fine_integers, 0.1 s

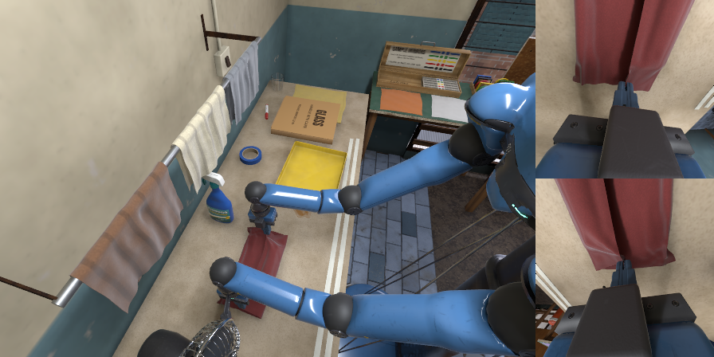R 609 -110 887, -17 1 -99, 98 -3 -17, 2. L 616 175 887, -16 0 -99, -99 3 16, 2. Base. Camera 449 448 1845, 18 -64 -75, -97 -26 -1
60868,-10986,88658,-21605,-20979,1762,170,61613,17453,88693,21038,-21694,-1763,188,0,0,0

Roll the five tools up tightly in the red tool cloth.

60991,-10987,88719,-21569,-20941,1820,0,61652,17454,88649,20992,-21646,-1861,0,20,-10,0
